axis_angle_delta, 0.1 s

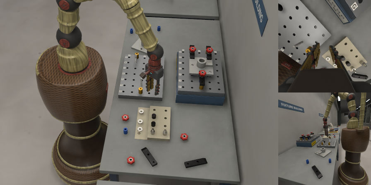R 475 -66 104, -1 2 -100, 74 -68 -2, 37. Base. Camera 494 -1280 1427, -5 67 -74, 100 8 0

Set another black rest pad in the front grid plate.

position: 0.7 -6.4 -0.3; rotation: -0.32 0.01 -0.95 1.6
base: 0.0 0.0 0.0
